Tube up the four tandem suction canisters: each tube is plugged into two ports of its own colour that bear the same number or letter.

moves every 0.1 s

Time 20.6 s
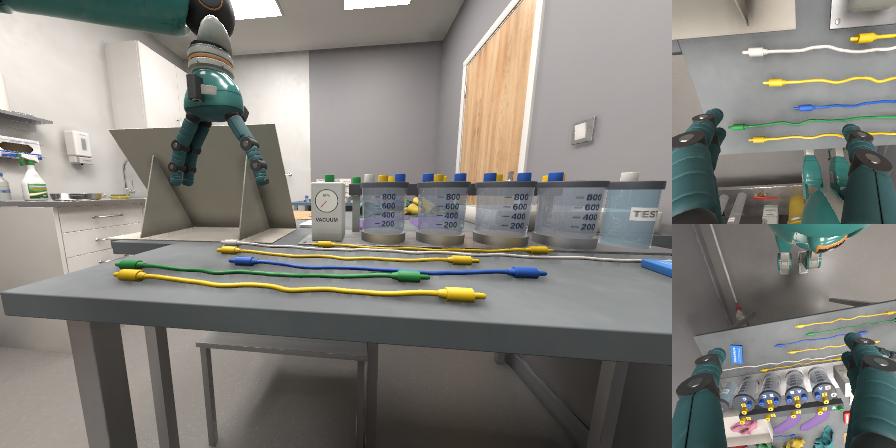C508 R544427282500600500403499524126t500425646i512574647m488574647e596406244 L452493344500600501597500476126t500575645i512426647m488426647e393447300

Rt500501500i500499500m500499500 Lt500499500i500501500m500501500
R500499500t500509500i500491500m500491500 L500499500t500491500i500509500m500509500
R500498500t500512500i500488500m500488500 L500497500t500488500i500512500m500512500
R499498500t500511499i500489499m500489499 L500496500t500489500i500511500m500511500
Rt500508499i500490499m500490499 Lt500492500i500511500m500511500
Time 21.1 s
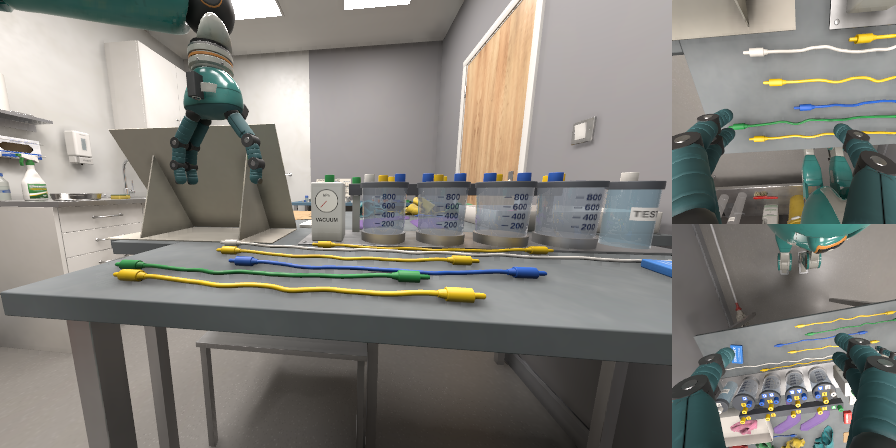C508 R543426282499600500403499524108t500437646i512562647m488562647e596406244 L452492344500600501597500476108t500564646i512438647m488438647e393447300

Rt500506500i500489500m500489500 Lt500494500i500511500m500511500
Rt500506500i500488500m500488500 Lt500494500i500511500m500511500
Rt500506500i500488500m500488500 Lt500494500i500511500m500511500
Rt500507500i500488500m500488500 Lt500493500i500511500m500511500
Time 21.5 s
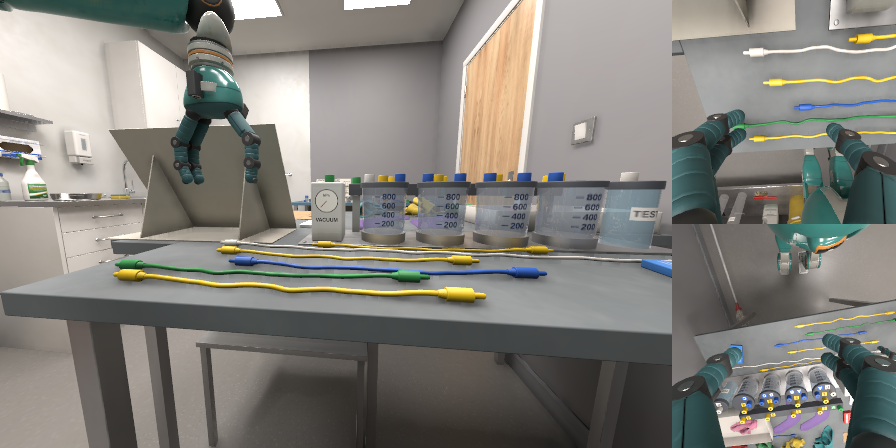C508 R543426282499600500403499524086t500445646i512548647m488548647e596406244 L452492344500600501597500476088t500556646i512451647m488451647e393447300

Rt500508500i500488500m500488500 Lt500492500i500511500m500511500
R500498499t500509500i500488500m500488500e500496496 L500498500t500492500i500511500m500511500
R500490498501500500500t500509500i500488500m500488500e498489493 L500491500t500491500i500512500m500512500e500501501
R500481497t500509500i500488500m500488500e497481492 L500481499501500500500t500491500i500512500m500512500e501498502
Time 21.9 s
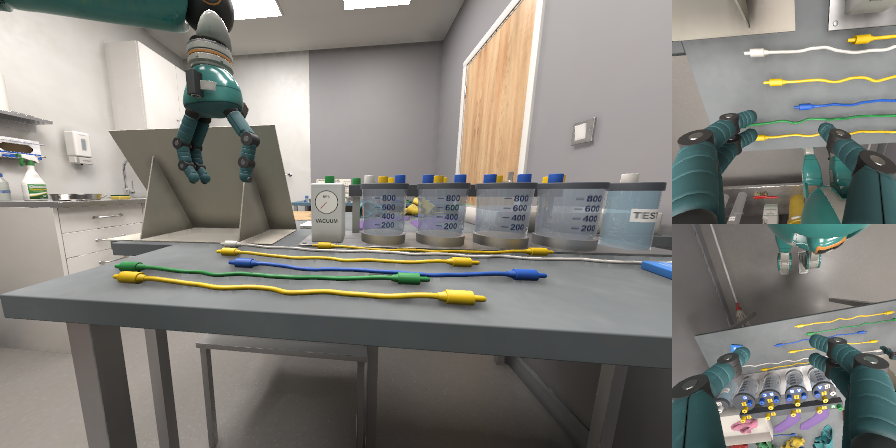C508 R543425281499600501403499524062t500455646i512534647m488534647e595405242 L452491343500600501597500476065t500546646i512464647m488464647e393448300

R500475497t500509500i500495500m500495500e496477495 L500474499501500500500t500491500i500507500m500507500e501492501
R499471497501500499500t500511500i500495500m500495500e495476496 L500469499501500500500t500489500i500506500m500506500e503486499
R499473498t500512500e496476495 L500473499501500500500t500488500i500504500m500504500e503484498
R500477498t500501500i500498500m500498500e497477495 L500477500t500498499i500502499m500502499e503482496
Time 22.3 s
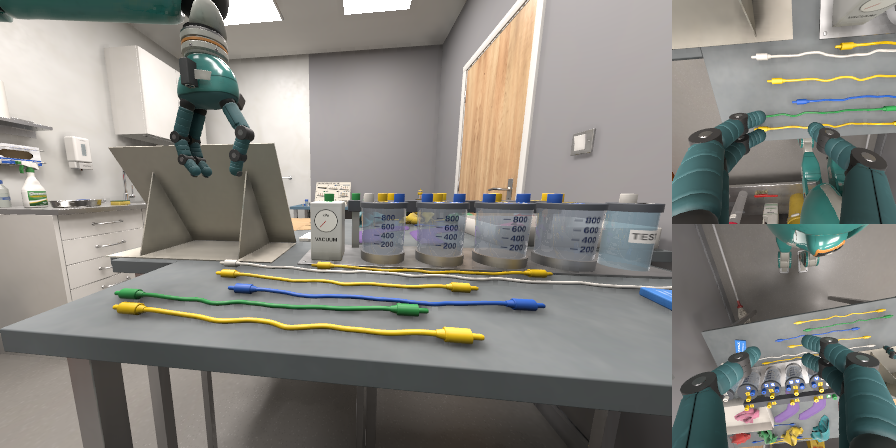C508 R543424278500600502403500524042t500467646i512527647m488527647e593405238 L452490342500600503597500476043t500534646i512473647m488473647e394454298

R500478499500500500500t500508498i500492498m500492498e497478494 L500478500t500491498i500509498m500509498e504481495
R500480500t500520494i500483495m500483495e496479494 L500480500t500480494i500516495m500516495e505481494
R501482502t500505500i500501500m500501500e496481495 L500483500t500495500i500499500m500499500e506483494
R501488505499500500500e495482493 L500490501499500500500e507486493
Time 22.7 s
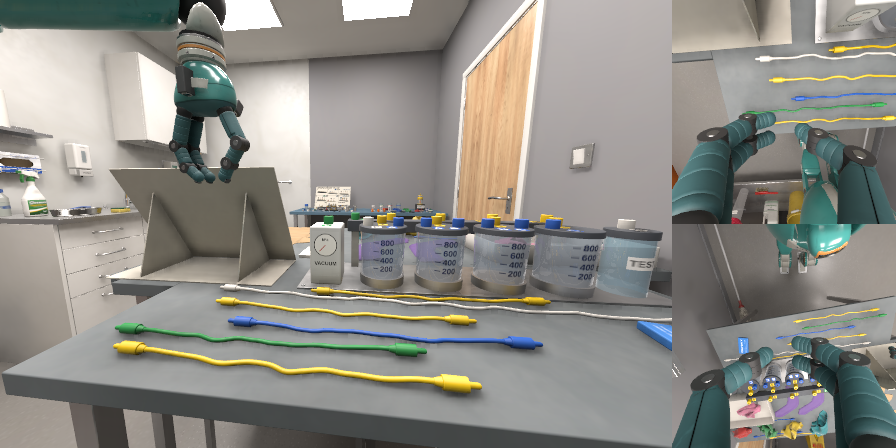C508 R542428277500600502403500524019t500481643i512516644m488516644e591409234 L451493340500600503597500476019t500520643i512483644m488483644e396459295

R502497507498500501500e496488495 L501500502498500500500e507494495
R502505507i500504501m500504501 L501508502498500501500e505502500
Le502505502
hold
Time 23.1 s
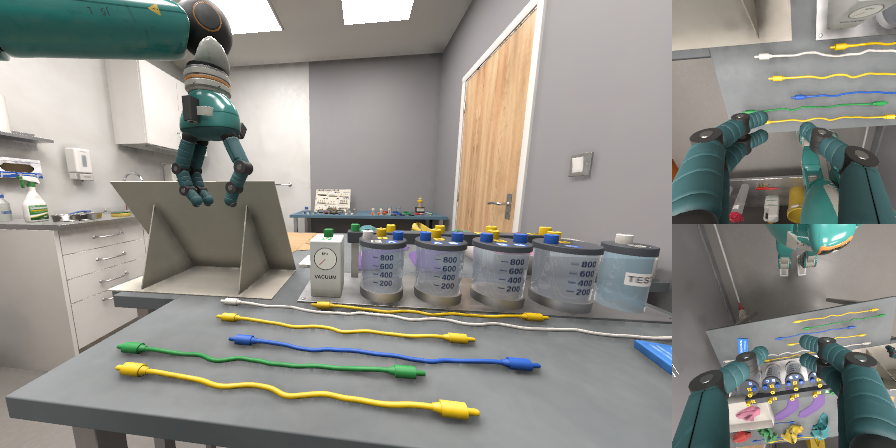C508 R543434280499600500403499525034t500474645i512525646m488525646e590412234 L452501341500600500597500476034t500526645i512475646m488475646e398464294

hold
hold
R500500500
R499504505500503500500
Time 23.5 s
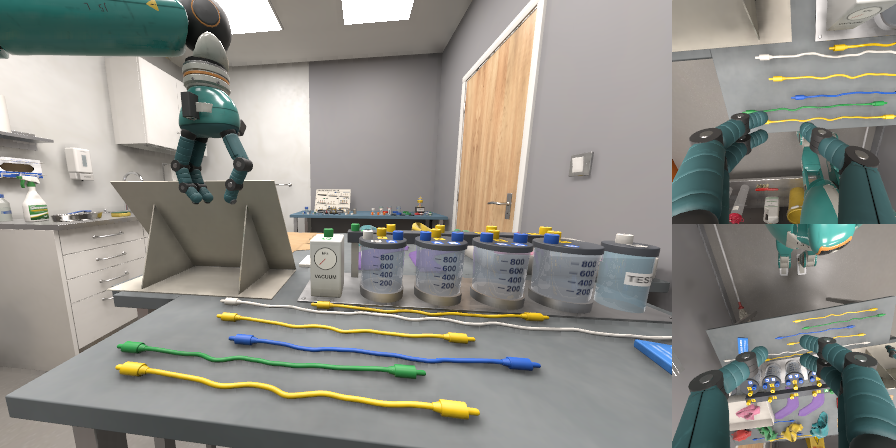C508 R543434279499600501403499524034t500474645i512525646m488525646e590412233 L452500341500600501597500476034t500526645i512475646m488475646e398464294

R496512511500507500500
R493522517500512499500
R491532523500517499500
R490542529501522499500
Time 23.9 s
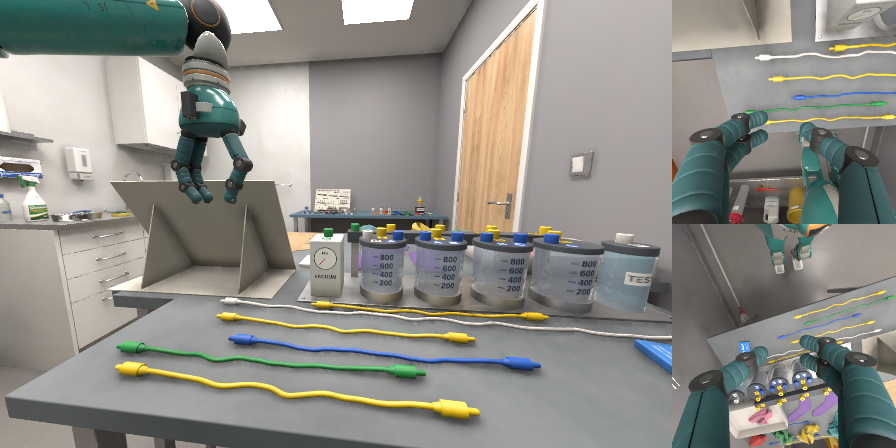C508 R540443286500600500409500541034t500474645i512525646m488525646e589414237 L452500341500600501597500476034t500526645i512475646m488475646e398463294

R489551532501525499500e494510518
R489559533502527499500e493512519
R490567532502529499500e493516522
R491573528502529499500e492517522
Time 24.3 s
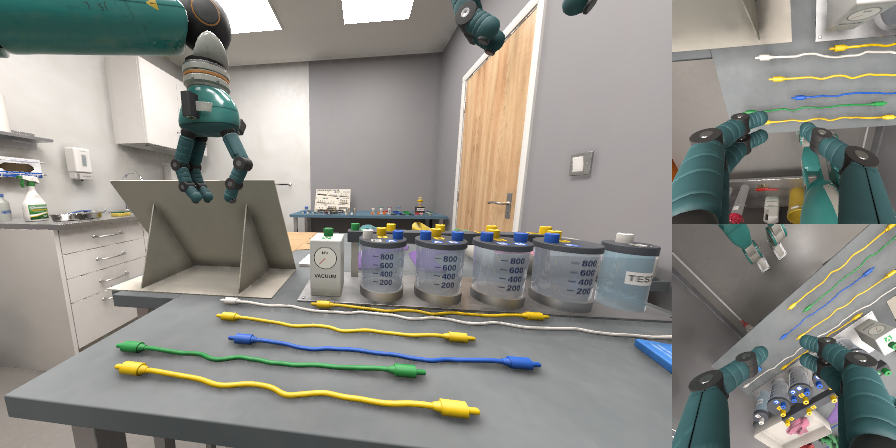C508 R536469301503600501433501574034t500474645i512525646m488525646e585420247 L451500341500600501597500476034t500526645i512475646m488475646e398463294

R492576523503529499500
R493578517503529500500
R494578511502528501500e494523521
R494574505501525502500e492520518
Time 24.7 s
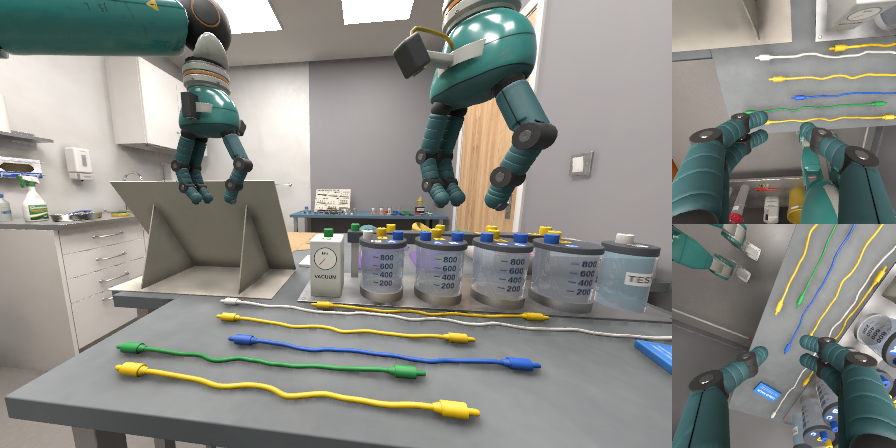C508 R532503309504600502471499596034t500474645i512525646m488525646e582430256 L452500341500600501597500476034t500526645i512475646m488475646e398463293

R495569498501523502500e494521516
R496561494501520502500e496520513
R497553491500517502500e496519512
R497544490499515502500e496515510
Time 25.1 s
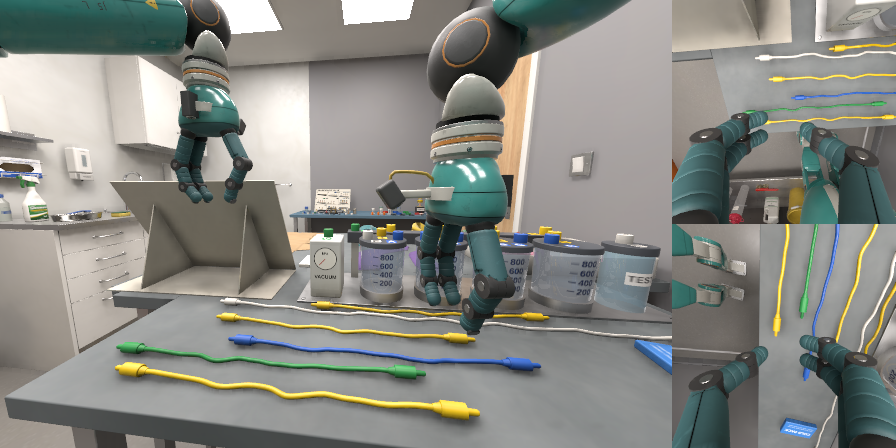C508 R530531307502600501501499600034t500474645i512525646m488525646e579439263 L452500341500600501597500476034t500526645i512475646m488475646e398463293

R497533491499512502500
R498521493500508501500
R499511496
R500504498500501500500
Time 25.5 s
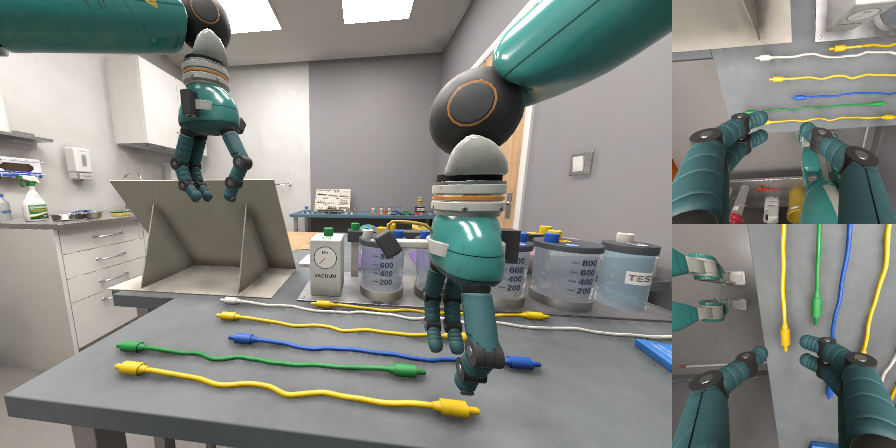C508 R530541304500600500514500599034t500474645i512525646m488525646e578442265 L451499341500600501597500476034t500526645i512475646m488475646e398463294

R500501500
hold
hold
hold
L502500500500502499500
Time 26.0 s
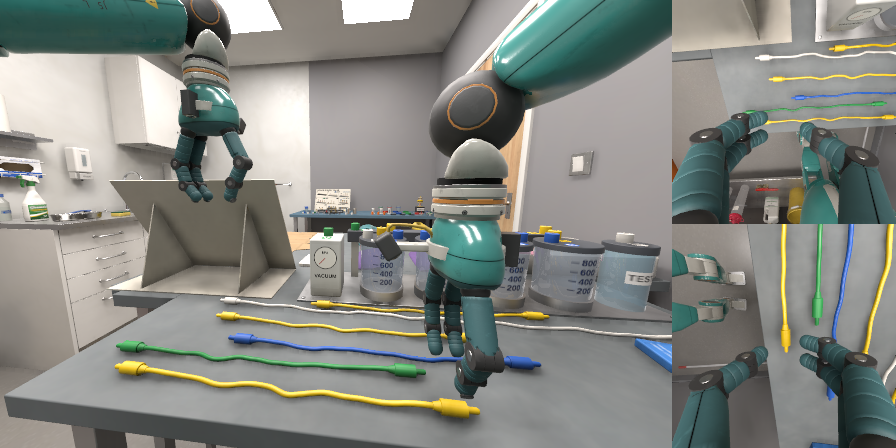C508 R530542304500600500514500599034t500474645i512525646m488525646e578442265 L452499341500600501597500476034t500526645i512475646m488475646e398463294

L508500499500505496500e499498498
L515500498500510492500e498496498
L522498497501515488500e497495497
L529498496502519485500e496496497
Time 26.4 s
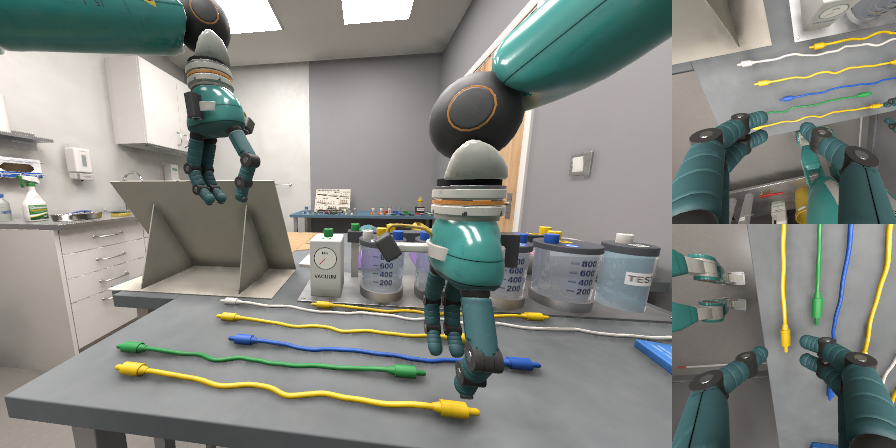C508 R530542304500600500514500599034t500474645i512525646m488525646e578443265 L458500340511599500592490462034t500526645i512474646m488475646e398462293

L535492494504522481500e495494496
L539491492505523478500e494495496
L542485492508524475500e493493494
L544479492511523473500e494491494
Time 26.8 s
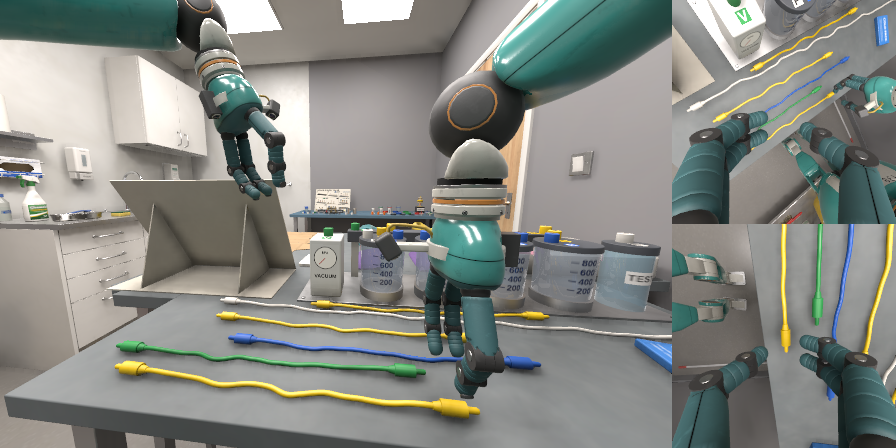C508 R530542304500600500514500599034t500474645i512525646m488525646e578442265 L476495337542591499566469432034t500526645i512474646m488474646e396459291

L542473493513521472500e493492493
L540471495515518471500e493494494
L535466499517514471500e492494493
L529464503518510472500e492494493
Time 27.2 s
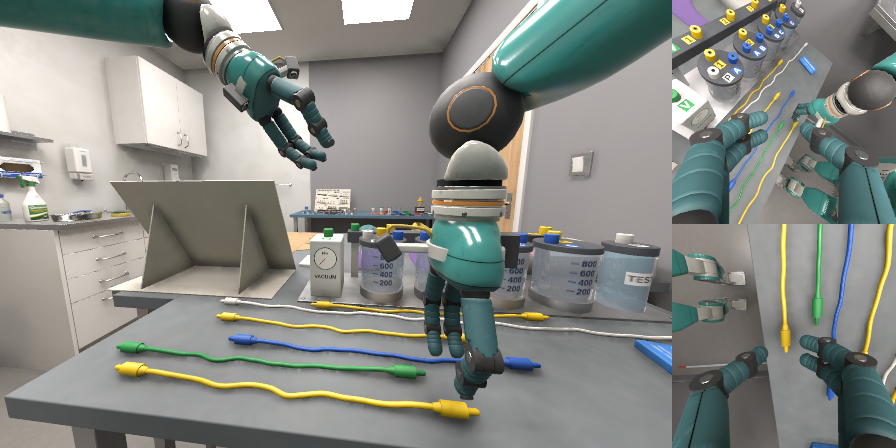C508 R530542304500600500514500599034t500474645i512525646m488525646e578443265 L494482335575566501530467410034t500526645i512474646m488474646e393456289

L523462507519505474500e493493493
L516466511518501478500e494494494
L510468513517497481500e494495494
L504474515515495485500e495496495
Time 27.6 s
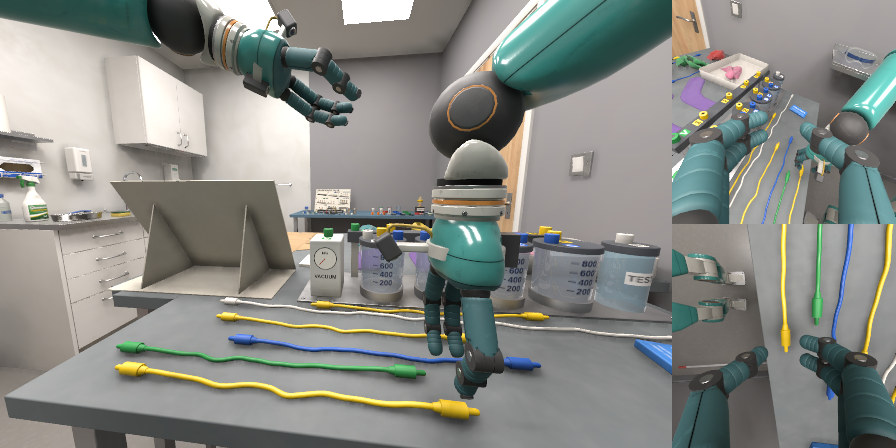C508 R530542304500600500514500599034t500474645i512525646m488525646e578443265 L502466339593536512519485403034t500526645i512474646m488474646e390453286

L501478515513494488500e495498495
L499482514511493491500e496498496
L497489511508494494500e497498497
L498494507505496497500
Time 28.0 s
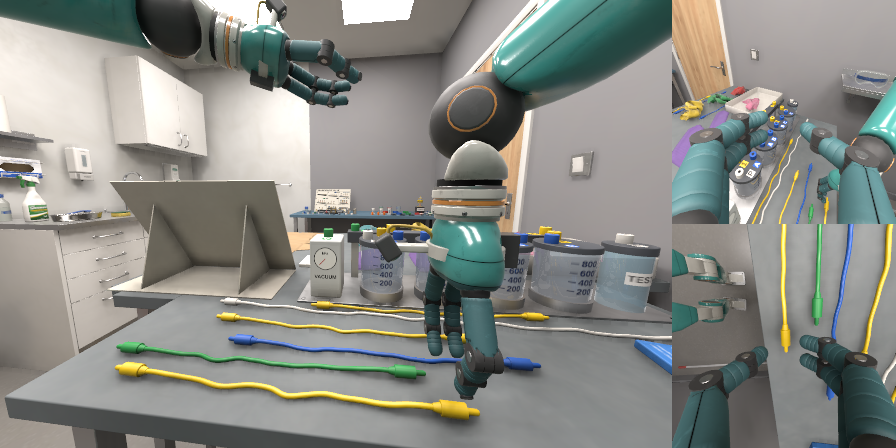C508 R530542304500600500514500599034t500474645i512525646m488525646e578443265 L502458346595519526526498404034t500526645i512474646m488474646e389452284

L499496503503498498500
hold
hold
L500499500
hold
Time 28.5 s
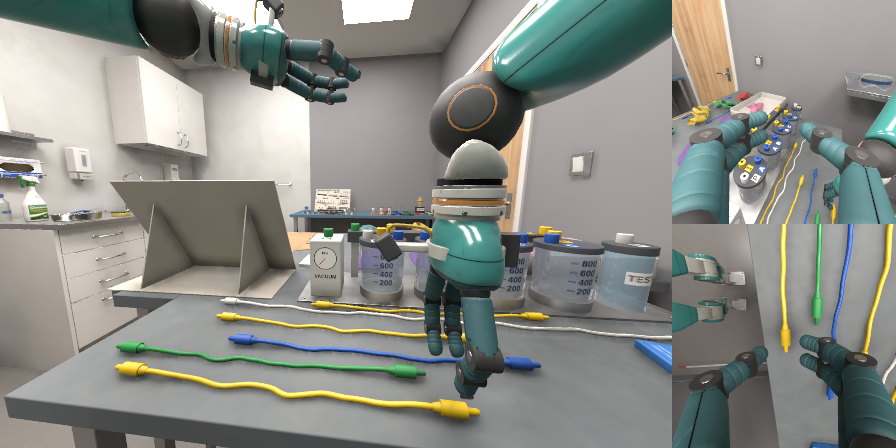C508 R530542304500600500514500599034t500474645i512525646m488525646e578443265 L502457346595517528528500404034t500526645i512474646m488474646e388453284

R500503500t500505500i500495500m500495500
R500508501
R499515502
R499522503500501501500t500503499
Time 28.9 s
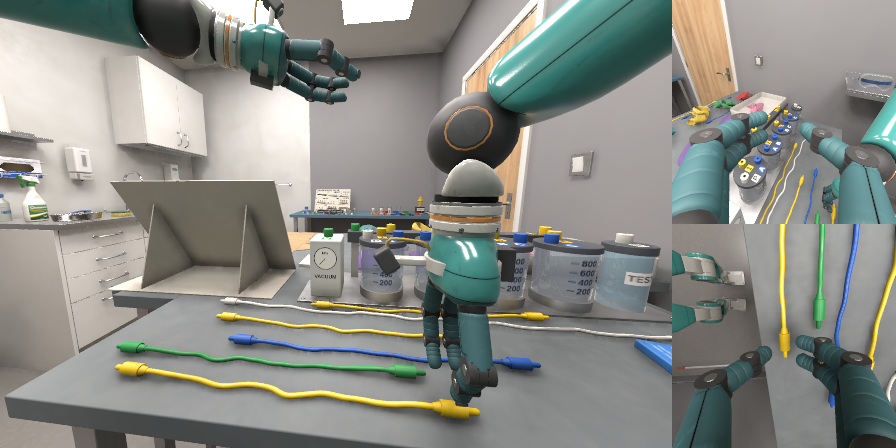C508 R529547305500600500514500599025t500478645i512521646m488521646e578445266 L502457346595517528528500404034t500526645i512474646m488474646e388452284

R500523502t500512496i500491497m500491497
R500519501t500504499i500497499m500497499
R500514501t500511496i500491497m500491497e494506504
R500512500t500495503i500503502m500503502e495505503
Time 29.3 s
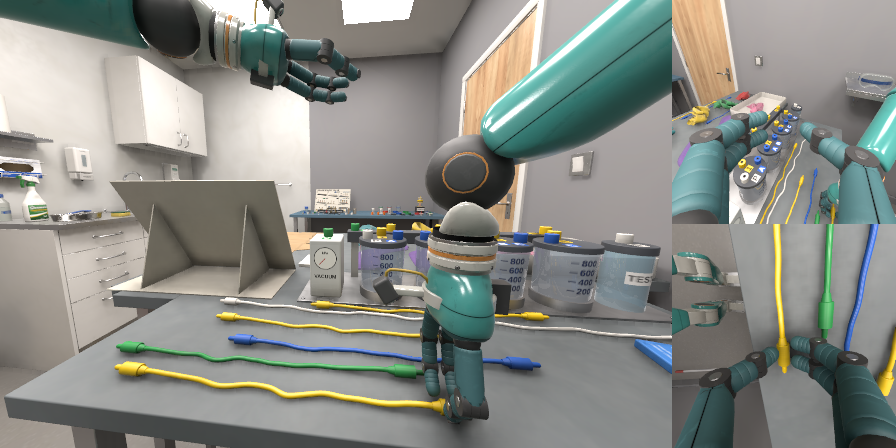C508 R529555306500600500515500599009t500488642i512514644m488514644e576450269 L502457346595517528528500404034t500526645i512474646m488474646e388452284

R499508500t500494503
Rt500491503m500505502
Rt500500501i500498501m500499501
Rt500502501i500497501m500497501
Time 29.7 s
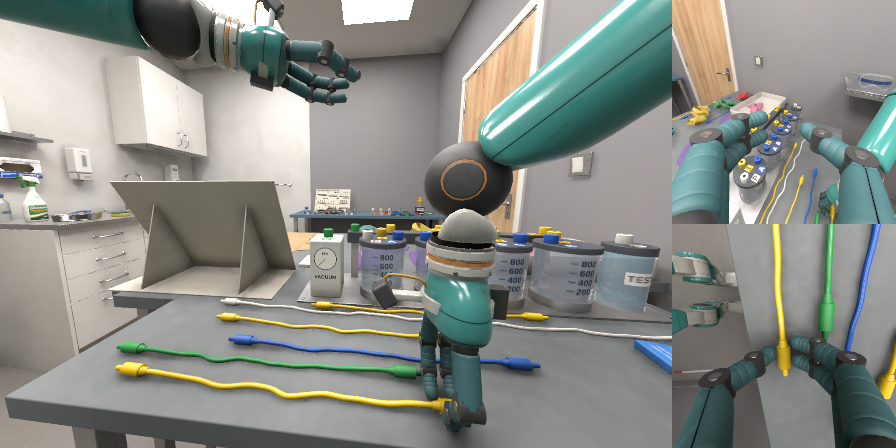C508 R529555306500600500515500599015t500483645i512515646m488516646e576451269 L502457346595517528528500404034t500526645i512474646m488474646e388453284

hold
Rt500504500i500496500m500496500
Rt500504500i500495500m500496500
Rt500499500m500501500
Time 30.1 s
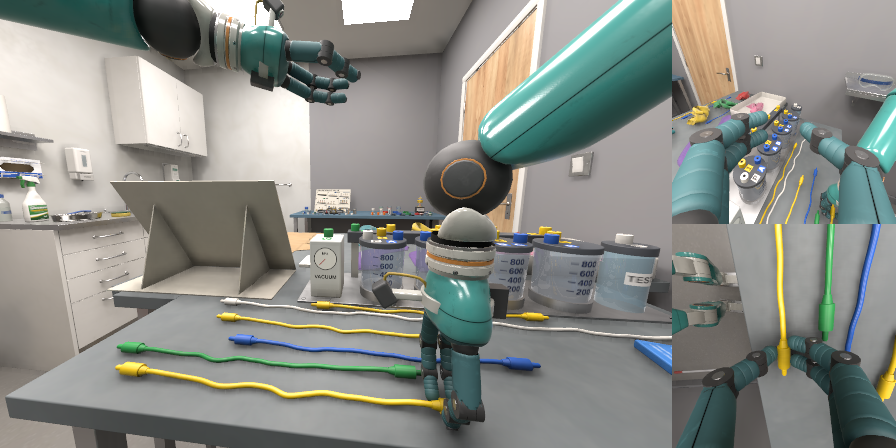C508 R529555306500600500515500599011t500485645i512512647m488514647e576451269 L502457346595517528528500404034t500526645i512474646m488474646e388453284

Rt500501500i500500499m500499500
Rt500511496i500493497m500492497
Rt500522489i500485493m500484493
Rt500528484i500479490m500478490
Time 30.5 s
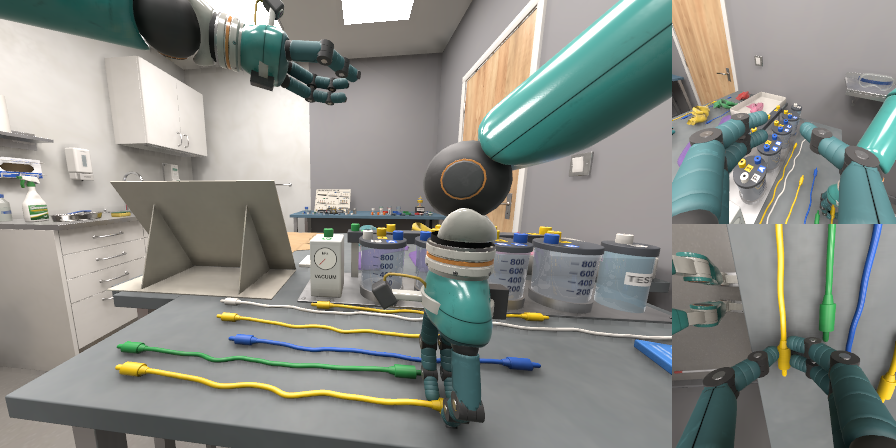C508 R529555306500600500515500599007t500487644i512510646m488512646e576451269 L502457346595517528528500404034t500526645i512474646m488474646e388453284

Rt500526485
hold
hold
R501500499 L502506499499499499500t500502500i500498500m500498500
R501495499 L505514498497498498500
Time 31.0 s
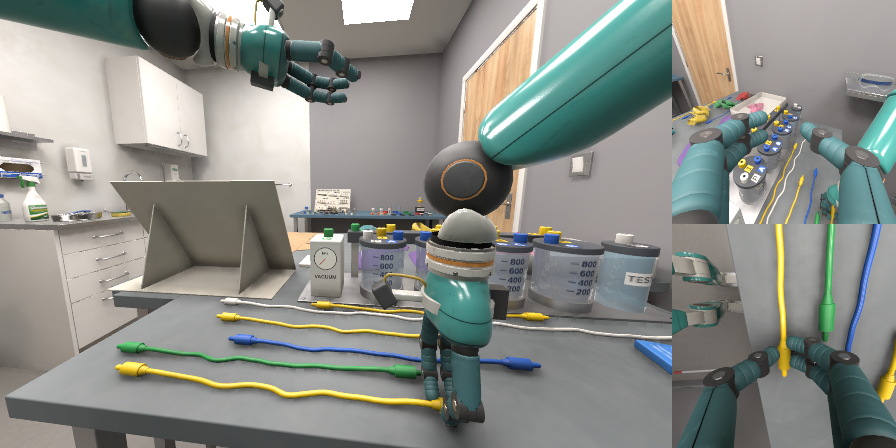C508 R529555306500600500515500599007t500487644i512510646m488512646e576451269 L502458346594517528529499404035t500527645i512474646m488474646e388453284

R501487500 L510526497494497497500
R501478503 L514535495493495496500
R508471512502497504500 L516541494492493496500
R517465523505495509500 L516541495491491498500
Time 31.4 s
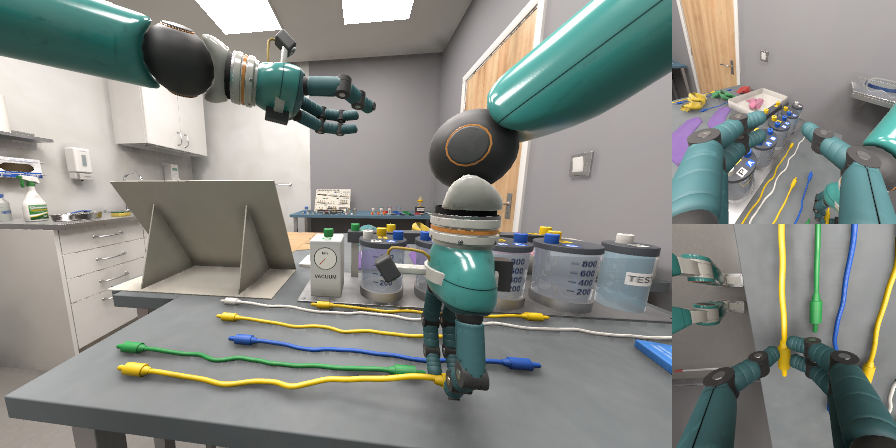C508 R531546308497600502513499599007t500487644i512510646m488512646e580447266 L507472344593515534535488407038t500528645i512473646m488473646e390458287

R524463532508493512500e537495481 L514535495493492500500
R528464537511492514500e537501480 L511527496495494501500
R528463538513492514500e537506479 L508525497497495502500
R529460537516492513500e534507478 L508522497499495503500
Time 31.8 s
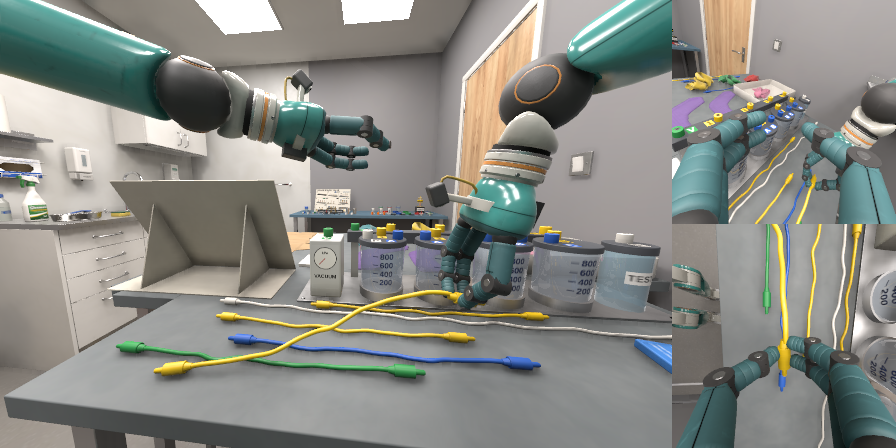C508 R541529323477596516503485599007t500488644i512510646m488512646e596447257 L512484343589518541544481412038t500528645i512473646m488473646e394457289

R530461535517493511500e529508480 L508524496500496503500
R530458534519494510500e525507481 L508522496501496503500e510503507
R530458533520494508500e521508483 L507524496502496504500
R529458532521494507500e518509485 L506523495503497504500
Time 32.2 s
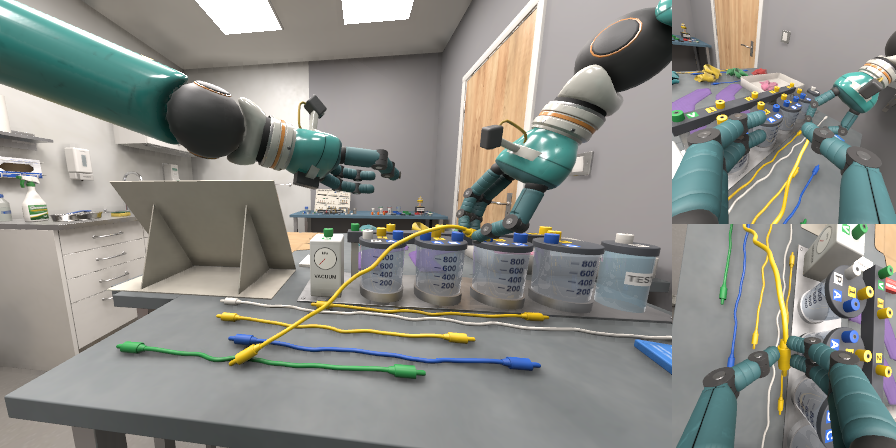C508 R554511339461584538498458591007t500488644i512510646m488512646e607450249 L516495341585522547551484415038t500528645i512473646m488473646e399457293

R528458531521495506500e515510488 L507524494503497503500
R528463529521495506500e513514491 L506528495503497503500
R527464528523495505500 L506527494503498502500
R526465525524496504500 L506528492503499502500
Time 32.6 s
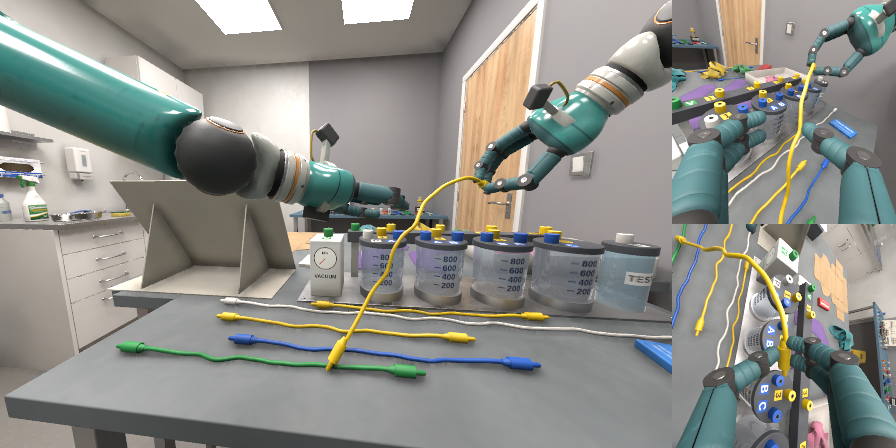C508 R566492352450564559496431572007t500488644i512510646m488512646e613456245 L519506339583523552555491417038t500528645i512473646m488473646e404462296

R523466522522497503500 L506534491503498501500
R520462520520498502500 L506539490503498501500
R512457514513499501500 L507545488504498500500
R506454507506500500500e494485503 L508548488505498499500
